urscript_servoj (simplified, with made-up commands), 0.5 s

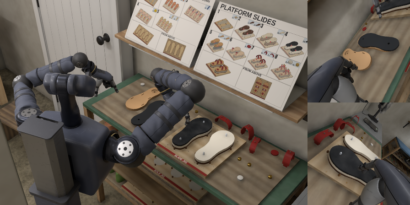R joints 126 32 -128 99 108 -109 164, 478 -275 886, -2 -5 -100, -37 -93 5, 93, tips 15 -7 124, 24 101 126, 7 101 125, -10 41 64, -22 40 58. L joints 85 47 -63 114 86 -77 16, 492 111 921, 0 0 -100, -64 77 0, 63, tips 15 6 124, 15 -100 125, 6 -43 74, -10 -41 66, -22 -39 60. Torso joints 510. Base. Camera -837 -717 1991, 74 32 -59, 39 -92 -1
right: servoj([2.1988, 0.5550, -2.2379, 1.7339, 1.8775, -1.9028, 2.8663])
right: rq_move(7)
right: set_thumb([0.015, -0.007, 0.124])
right: set_index([0.024, 0.101, 0.126])
right: set_middle([0.007, 0.101, 0.125])
right: set_ring([-0.010, 0.041, 0.064])
right: set_little([-0.022, 0.040, 0.058])
left: servoj([1.4795, 0.8288, -1.1080, 1.9909, 1.4988, -1.3354, 0.2811])
left: rq_move(87)
left: set_thumb([0.015, 0.006, 0.124])
left: set_index([0.015, -0.100, 0.125])
left: set_middle([0.006, -0.043, 0.074])
left: set_ring([-0.010, -0.041, 0.066])
left: set_little([-0.022, -0.039, 0.060])
set_torso([0.510])
set_base([0.000, 0.000, 0.0000])

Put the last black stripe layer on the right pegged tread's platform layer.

right: servoj([2.0904, 0.2098, -2.1831, 1.4334, 1.9941, -1.8323, 2.8475])
right: rq_move(6)
right: set_thumb([0.015, -0.007, 0.125])
right: set_ring([-0.010, 0.041, 0.066])
right: set_little([-0.021, 0.039, 0.060])
left: servoj([1.4794, 0.8270, -1.1087, 1.9904, 1.4978, -1.3353, 0.2821])
left: set_thumb([0.015, 0.007, 0.124])
left: set_index([0.015, -0.100, 0.126])
left: set_middle([0.006, -0.044, 0.074])
left: set_little([-0.021, -0.039, 0.060])
set_base([0.000, 0.000, -0.0005])
